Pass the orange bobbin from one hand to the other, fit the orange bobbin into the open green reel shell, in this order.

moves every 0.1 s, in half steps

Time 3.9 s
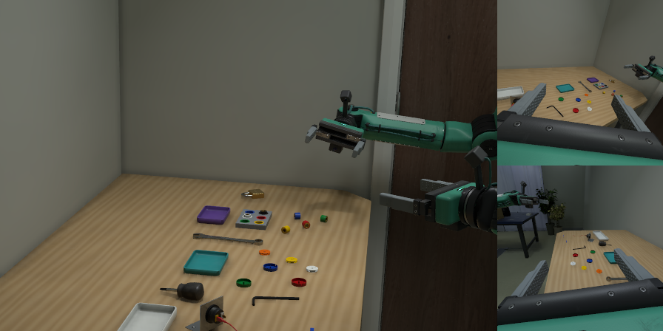C517 R553624728468507405407479530110e663625766 L570608589431506573573498569110e699618538

R502498501500500500460 L502498501500500500460
R496496492504502498460 L499496504499500502460
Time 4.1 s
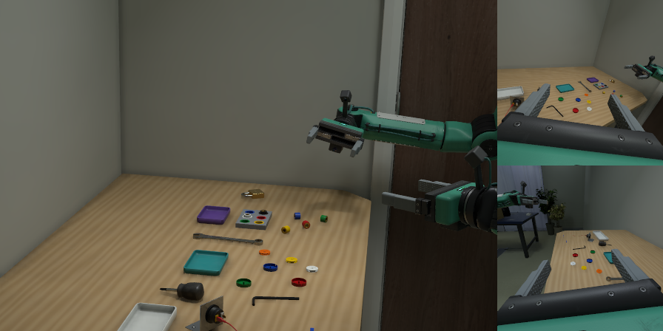C517 R553624728468507405407479530101e663625766 L570608589431506573573498569097e699618538

R484492477508502496460 L496494509497500501460
R466486458516504491462 L488488521494500501461
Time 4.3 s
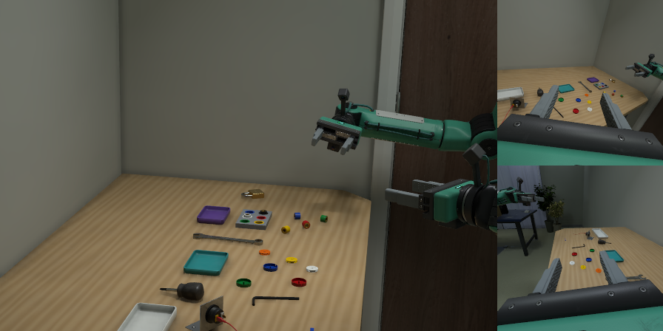C517 R550623724467512406407481530053e662625766 L569607591431507572573500569059e698618538

R447480438524508485500 L482484534492500502500
R439476429529510481500 L476480544489500502500
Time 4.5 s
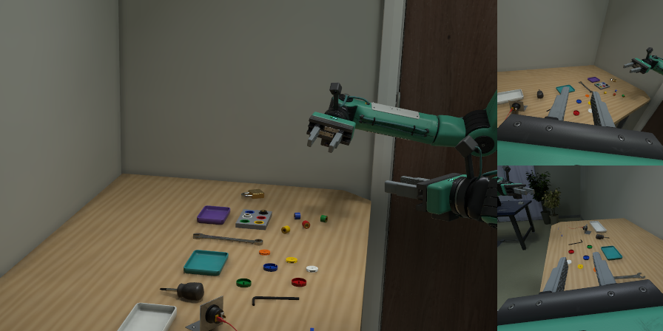C517 R544621717466523409406484531042e657623766 L566606595431509572573502569037e695617537

R439476429530510479500 L471476551486498503500
R443478434530512479500e427462483 L469472554484498502500
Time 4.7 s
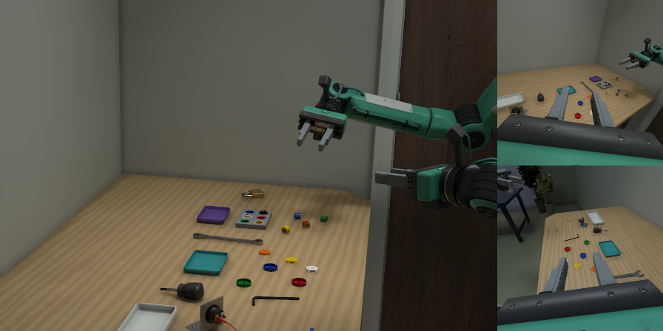C517 R537618709465536414406487533042e650619766 L563603601431512571572507569037e690614535

R447478438532512481500e426460477 L471472555484500502500
R451480443532512481500e426454475 L471474555484500502500
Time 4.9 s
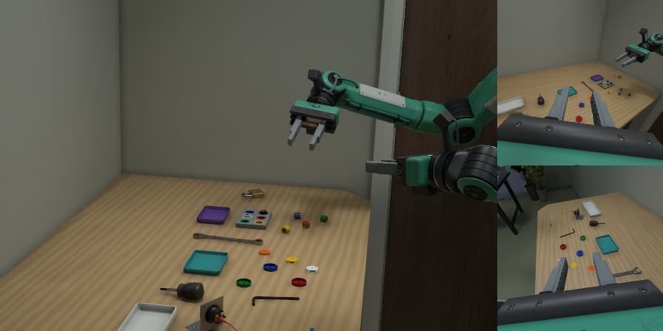C517 R531616703464548420407490536042e642615763 L559600607431516570572511568037e683612533

R455482448532510481500 L471474555486498503500
R460482452530510479500 L470472557486498503500
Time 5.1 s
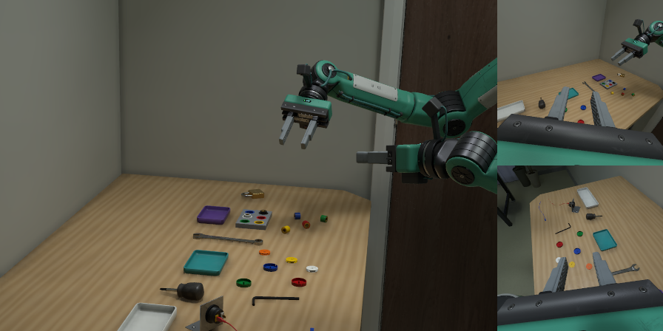C517 R526615697466560428408493538042e634609761 L556598613430519569571515568037e677611534

R463484458530512479500 L470472557484500502500e434512538
R467486463532512481500 L470472557484500502500
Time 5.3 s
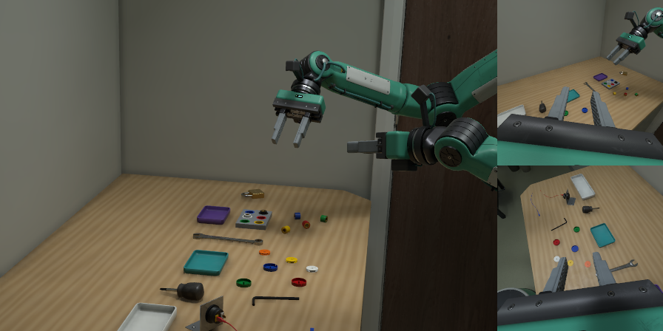C517 R523614693467568434409495541042e626603757 L553595617430521568571519567037e670612537

R472486467532510481500 L471474555486500503500
R476486472530510479500 L471474555486500503500
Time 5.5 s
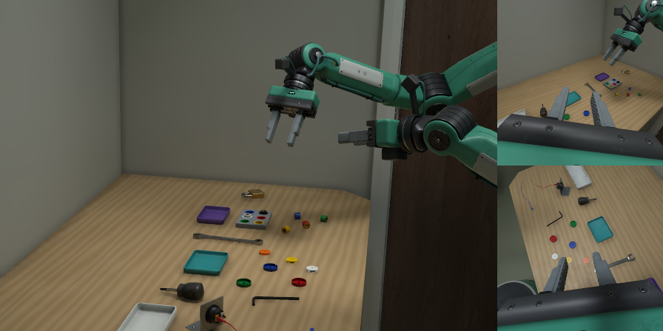C517 R519612688471579446410498544042e620596752 L548592625430525567571524566037e663613542

R479488474530510479500 L471474555486500503500
R483490479531510482500 L471472555486498503500
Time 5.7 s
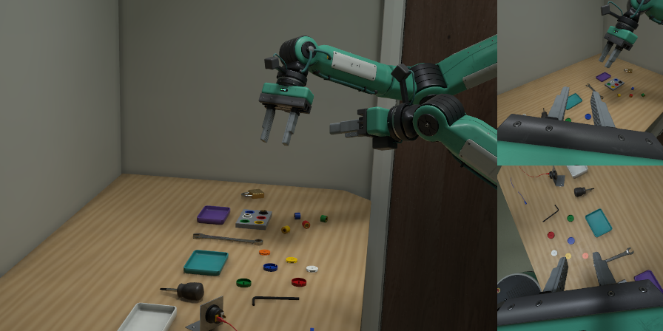C517 R516612686476587457412499548042e614589747 L545590630429528565571528565037e656613547

R487490484531510482500 L471472555484498502500
R491492492532510481500 L471474555486500500500
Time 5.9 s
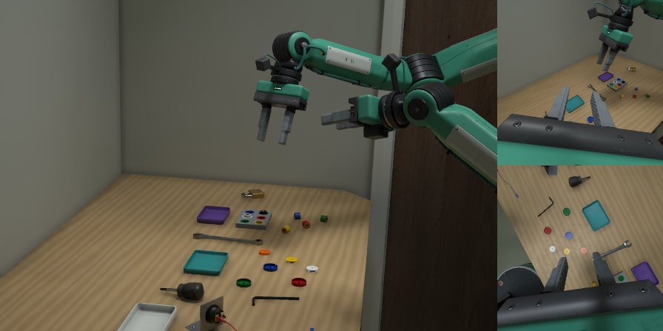C517 R514611684481593468414500551042e609583741 L541587636429531563570532563037e650613552

R494492494530510479500 L473476552487500501500
R498494496529510481500 L477478545489500502500
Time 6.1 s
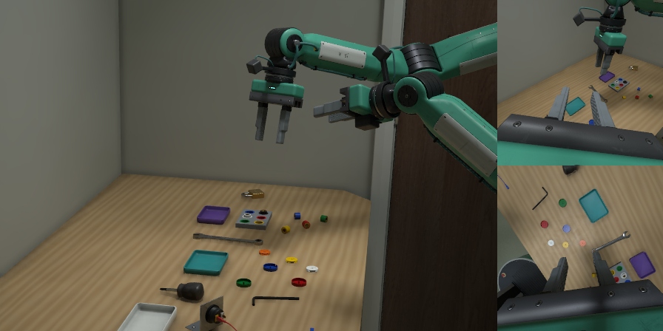C517 R513611683488597479416501554042e605576735 L538585642429533562570535562037e643612557

R502496501528510483500 L483480537491500503500
R505496503522508486500 L489486524494500501500
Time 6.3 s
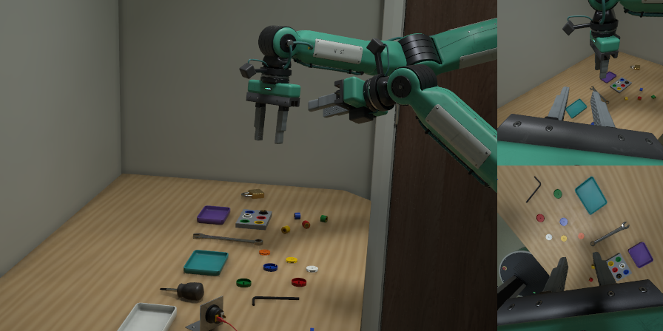C517 R513611683492599487418501557042e603569728 L536583644428534561570538561037e639610560

R507494504514504493500 L494490516497500501500
R507496504507502497500 L499494509497500501500
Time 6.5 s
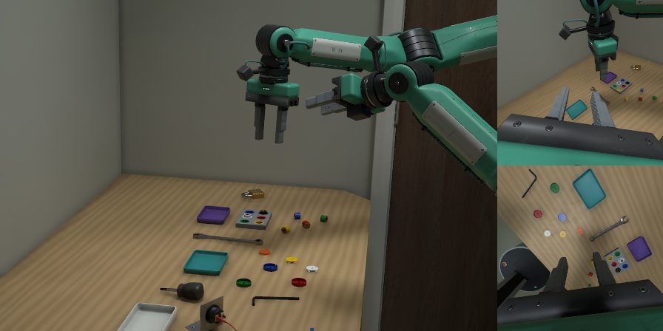C517 R514610683495600494419500558042e602566724 L535582646428535560570539560037e637610562

hold
L502498504
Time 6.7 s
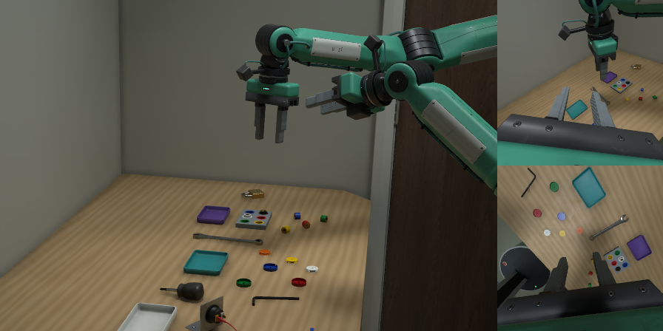C517 R514610684496600494419500559042e602565724 L535582646428535560570539560037e637609562

hold
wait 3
R506496502 L505496503
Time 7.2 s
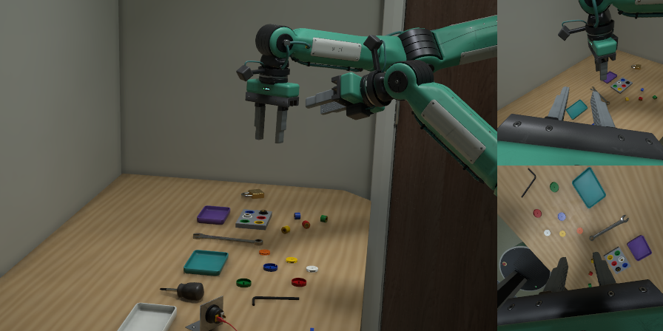C517 R514610684496600494419500558042e602565724 L535582646428535560570539560037e637609562

R508496503
hold
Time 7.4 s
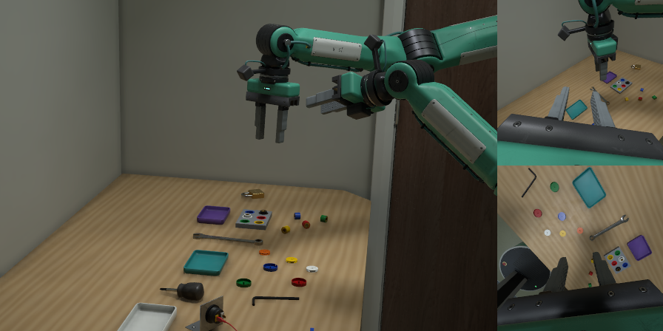C517 R514610684496600494419500558042e602566725 L535582647428535560570539560037e637609562

hold
hold
hold
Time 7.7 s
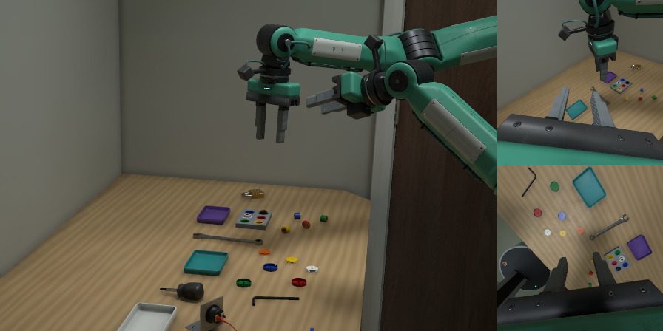C517 R514610684496600494419500558042e602566725 L535582647428535560570539560037e637609562

R504504501e499500483 L503504499e498508503
R504514501e499510483 L504514501e498518503
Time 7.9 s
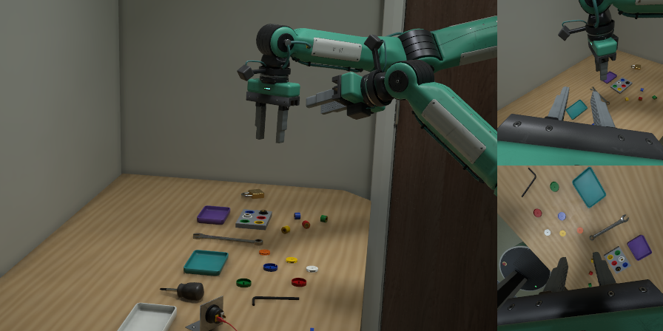C517 R514611684496600494419500558042e602567724 L535582647428535560570539560037e637610562

R503524502e497518486 L503524502e496526502
R503532502e498524489 L501532503e496534502
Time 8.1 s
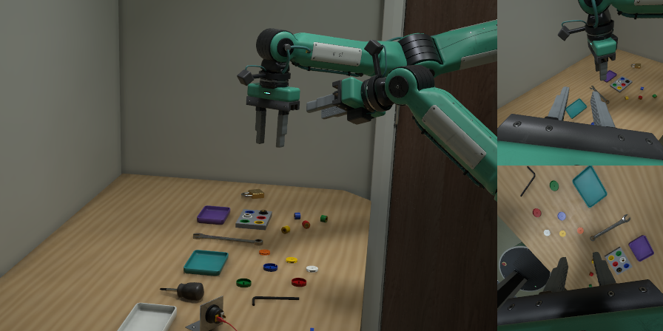C517 R514614684496600494419500558042e602569724 L536585647428535560570539560037e637613562

R503540502500500500500e498532489 L502540501e499538502
R503548502e499536490 L502548501e502544501
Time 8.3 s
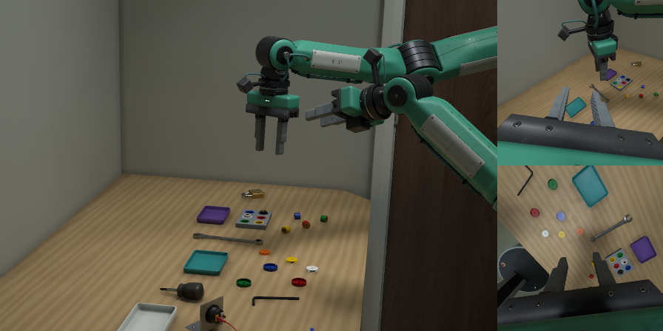C517 R514618684496600494419500558042e602574724 L535590647428535560570539560037e637617562

R504546501e499536490 L503546502e501544503
R506540502e498534492 L503540502e498540503
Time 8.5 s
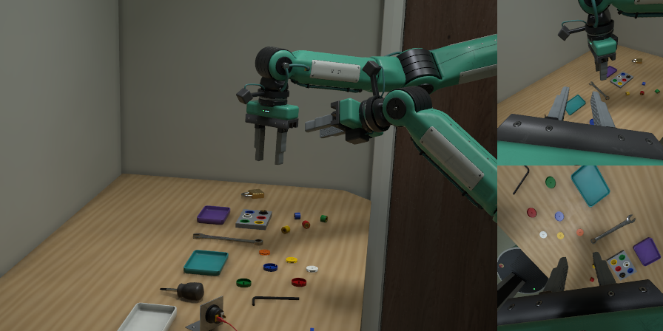C517 R514624684496600494419500558042e602578723 L535596647428535560570539560037e638622562

R505534503e498530492 L502534501e496536502
R503536502e498532492 L502536501e497536501
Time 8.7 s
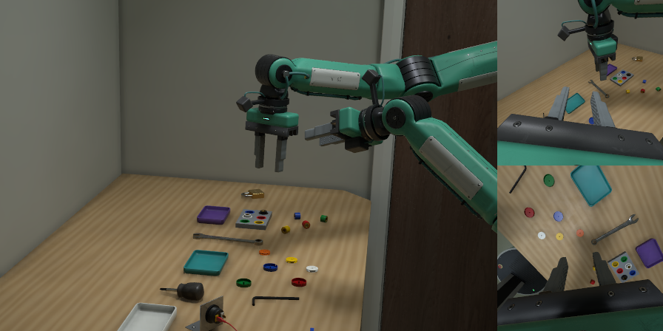C517 R514628684496600494419500558042e602583724 L535600647428535560570539560037e638626562

R503536502e498532489 L502534501e496538502
R504538501e499532490 L502536501e498540503
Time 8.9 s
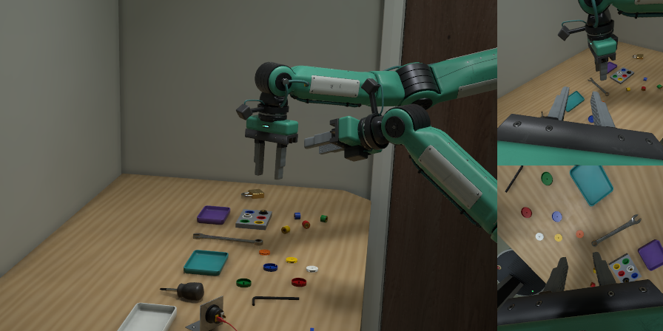C517 R514631684496600494419500558042e602587723 L535603647428535560570539560037e637630562

R504536501e498532492 L503536502e499538502
R503534502e498532492 L503536502e497538501
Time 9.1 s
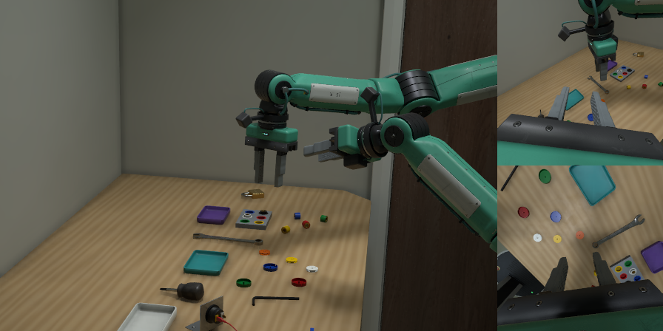C517 R514637684496600494419500558042e602591723 L535608647428535560570539560037e638635562

R503534502e498532492 L503534502e496538502
R503538502e498534492 L502538501e497540501
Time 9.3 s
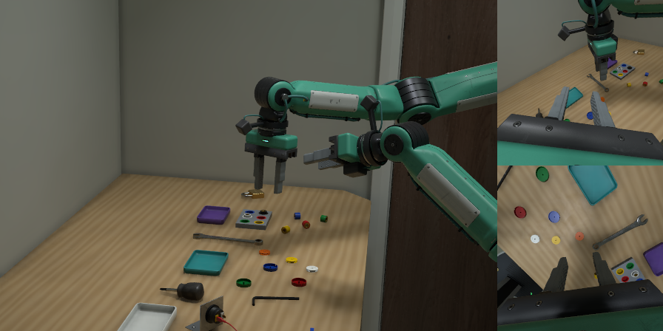C517 R514641684496600494419500558042e602595723 L535612647428535560570539560037e637639562

R503540502e498536492 L502542501e499542502
R504538501e498534492 L502538501e496540502
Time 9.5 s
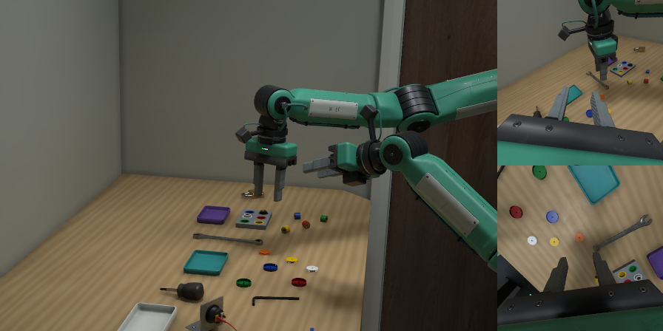C517 R514645684496600494419500558042e602600723 L535617647428535560570539560037e637644562

R504538501e498534492 L503536502e496540502
R503536502e498534492 L503536502e496540502
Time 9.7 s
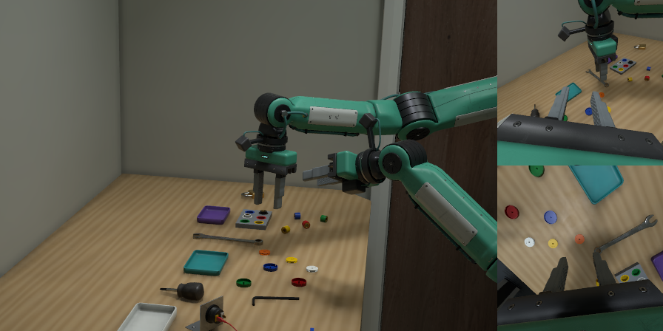C517 R514650684496600494419500558042e602604723 L535621647428535560570539560037e637648562

R503540502e498536492 L503542499e499542502
R503540502e498536492 L502542501e499542502
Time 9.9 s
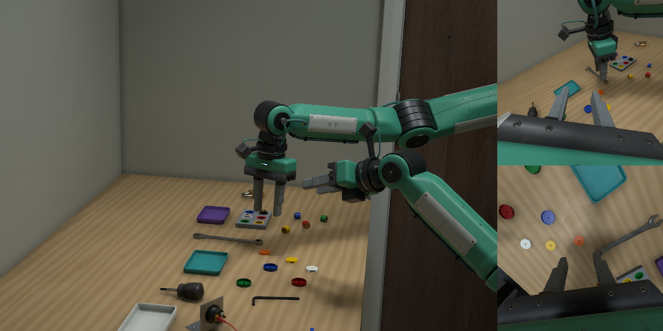C517 R514654684496600494419500558042e602609723 L535626647428535560570539560037e637653562

R504540501e498536492 L502540501e498540503
R504538501e498534492 L502536501e496540502
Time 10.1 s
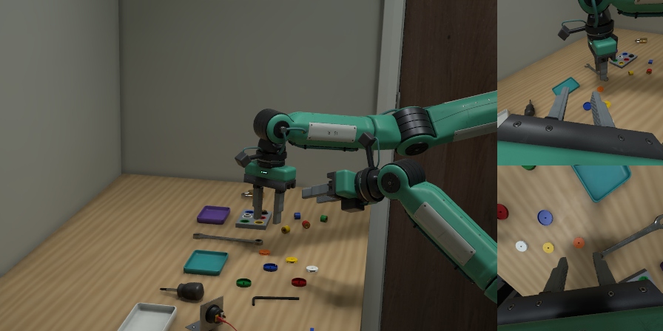C517 R514659684496600494419500558042e602613723 L535630647428535560570539560037e637657562

R503538502e498536492 L503538502e497540501
R503534502e498534492 L503536502e496540502
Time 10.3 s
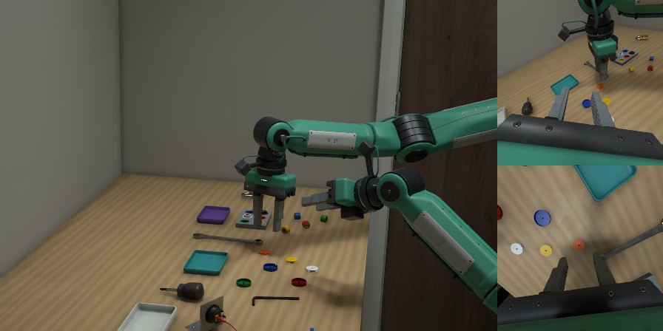C517 R514662684496600494419500558042e602618723 L535634647428535560570539560037e637661562

R504528501e498532492 L502528501e493536503
R503518502e498520492 L502518501e493526503
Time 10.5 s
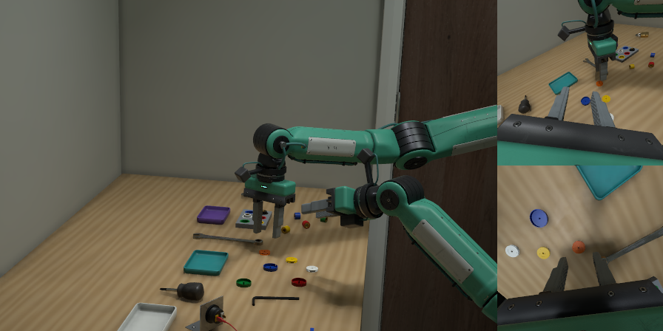C517 R514667684496600494419500558042e602622723 L535638647428535560570539560037e637666562

R503508502e498506492 Le494512501
hold
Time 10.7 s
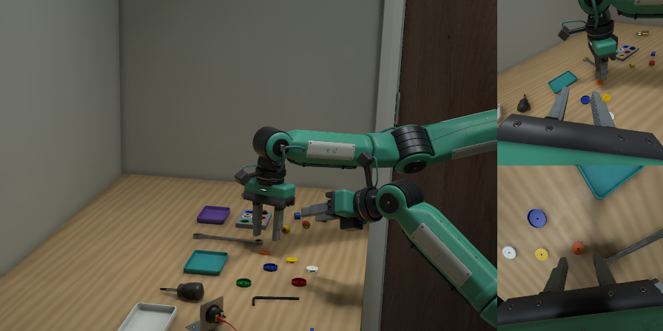C517 R514668684496600494419500558042e602624723 L535639647428535560570539560037e636667562

R504498501
hold
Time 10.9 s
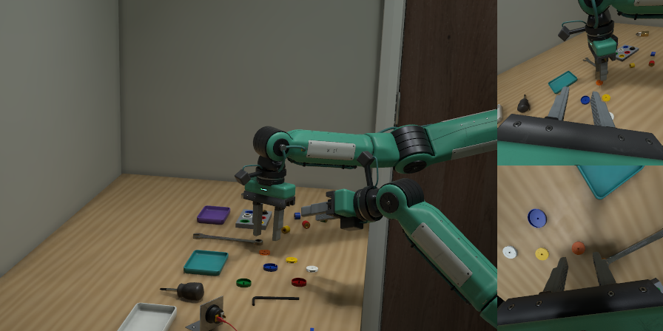C517 R514668684496600494419500558042e602624724 L535639647428535560570539560037e636667562

hold
R499508494500500500496 L502500501
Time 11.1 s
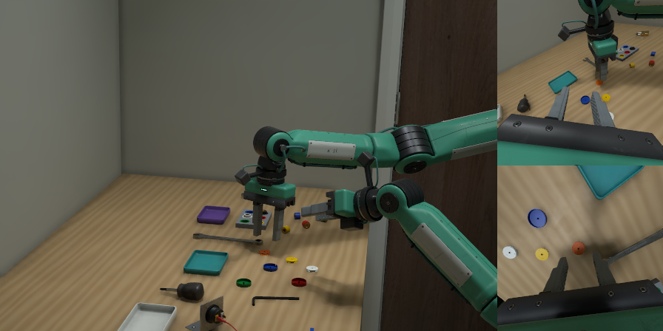C517 R514668684496600494419500558042e602624724 L535639647428535560570539560037e636667562

R498518489
R498528489
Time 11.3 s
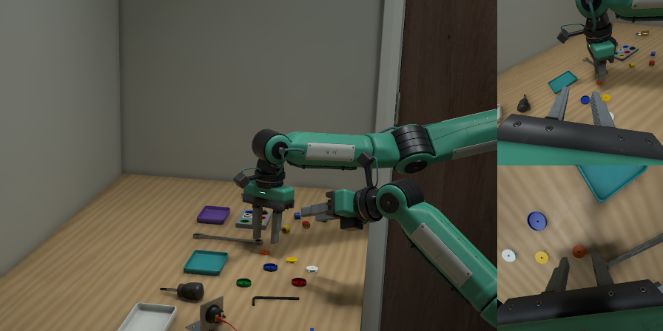C517 R514669683496600494419500558038e602623721 L535639647428535560570539560037e637667562

R498534492
R502528497
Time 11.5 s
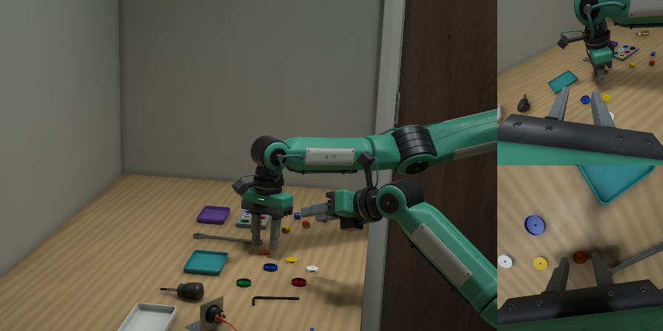C517 R513674681496600494419500558038e602623719 L535639647428535560570539560037e637667562

R504516501
R504506501
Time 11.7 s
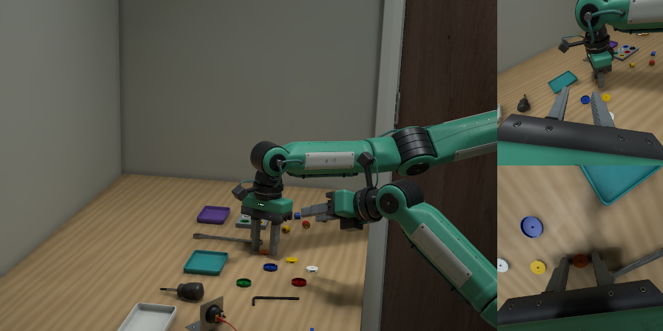C517 R513676681496600494419500558038e602623718 L535639647428535560570539560037e637667562

hold
hold
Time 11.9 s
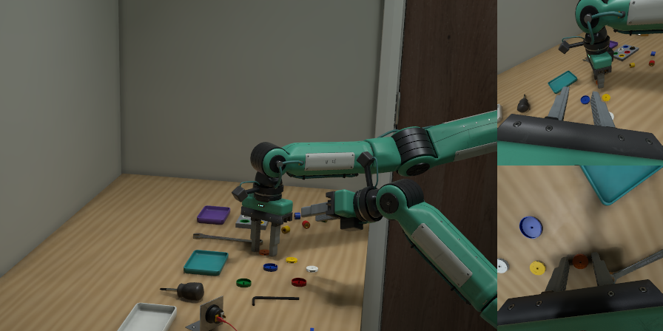C517 R513676681496600494419500558038e602623718 L535639647428535560570539560037e637667562

R503498502500500500480
hold
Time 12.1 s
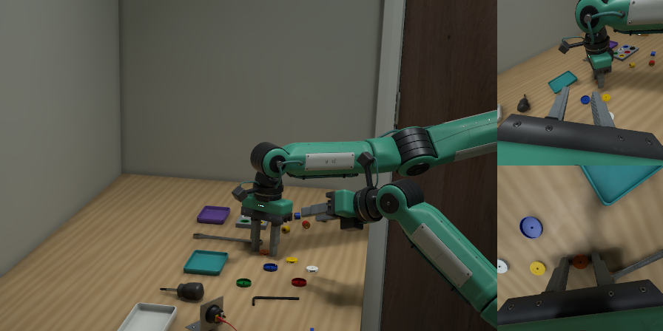C517 R513676681496600494419500558032e602623718 L535639647428535560570539560037e637667562

hold
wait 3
R504498501500500500490
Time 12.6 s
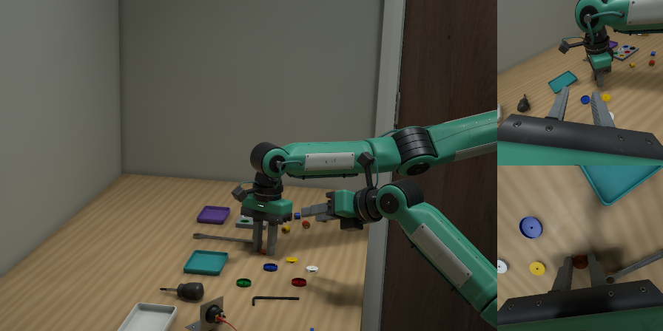C517 R513676681496600494419500558025e602623718 L535639647428535560570539560037e637667562

R504494501
R506478499 L501498503
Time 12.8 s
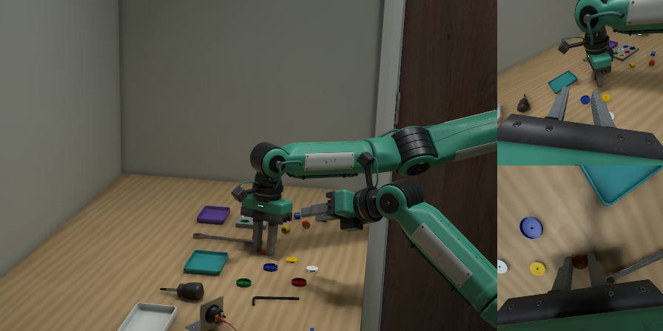C517 R513676681496600494419500558025e602623718 L535639647428535560570539560037e637667562

R506462494501498503500 L498498506
R511450483499490509500 L494500513
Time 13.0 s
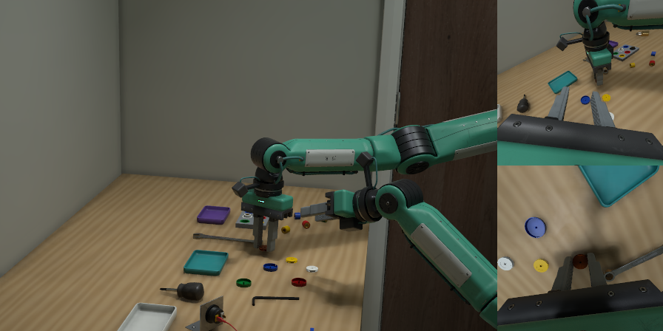C517 R513672680496600495419500558025e602622719 L535639647428535560570539560037e636667563

R514446471496482514500 L491500518
R516448465495476518500 L487502523
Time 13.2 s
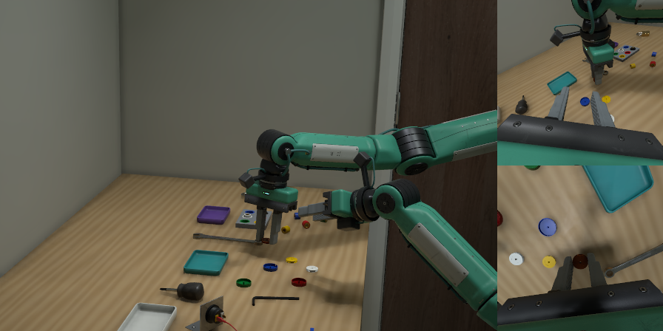C517 R514667677491599493415496553025e602625723 L534640649428535560570539560037e635667564

R515450459493472522500 L485502526
R513456458493472522500 L484506528
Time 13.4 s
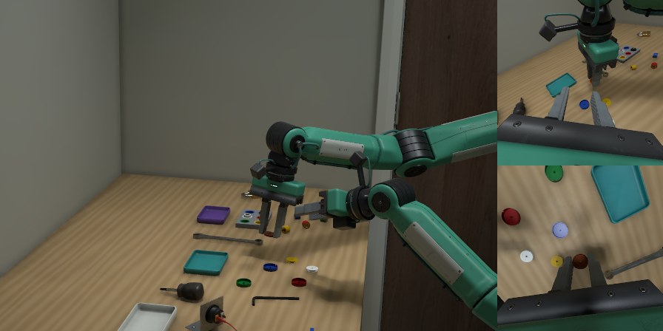C517 R516661672483598489411489544025e603627726 L532640651428535560570539560037e634667567

R513458458494472523500e505518511 L485508526
R514462461494470523500e506520509 L487508523
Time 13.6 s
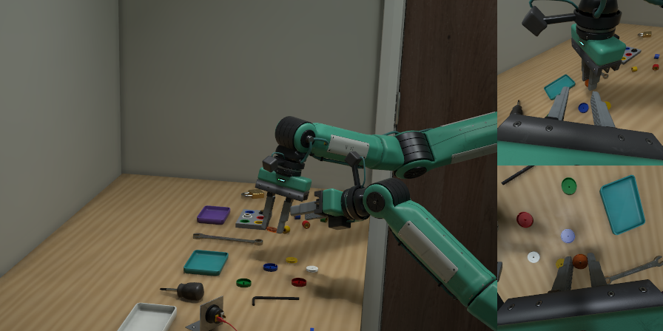C517 R517657668476596485408482534025e603629728 L530642654428535560570539560037e632667569

R513468466494472523500 L491508518
R509472475494474520500 L493506514
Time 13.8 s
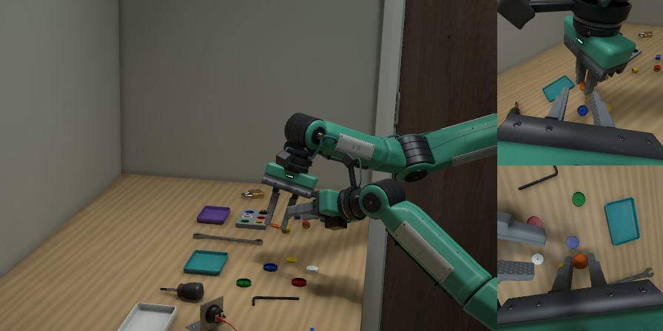C517 R518653664470593481406475525025e604631729 L528643656428535560570539560037e631667571

R505480482495476518500 L495506511
R502488489496484514500 L497504508
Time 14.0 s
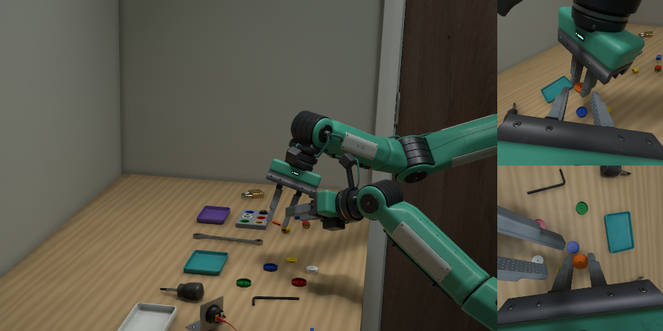C517 R518651662465591476406469516025e605632732 L528643657428535560570539560037e631667572

R502492497497490508500 L499502504
hold
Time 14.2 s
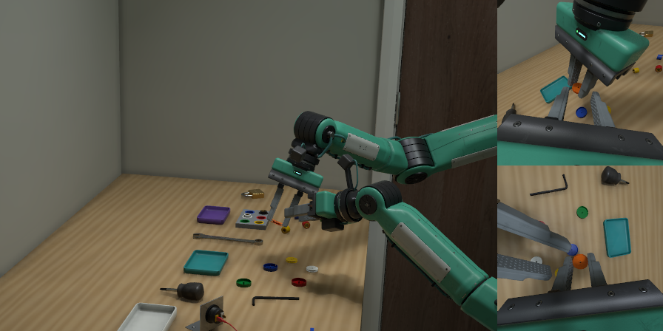C517 R518651661464590474407466514025e605633733 L527644658428535560570539560037e631667573

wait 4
R502498501
hold
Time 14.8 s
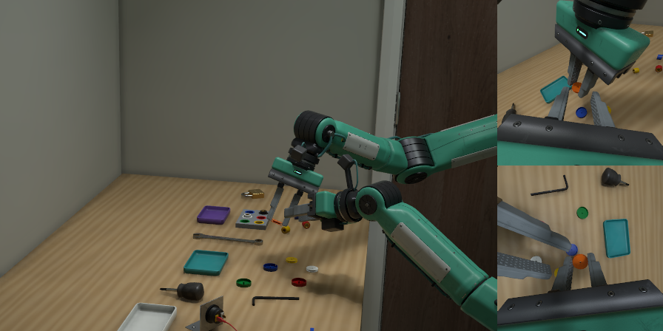C517 R518650661464589474407466513025e605633733 L527644658428535560570539560037e631667573

hold
R502498501490522493500 L500498500
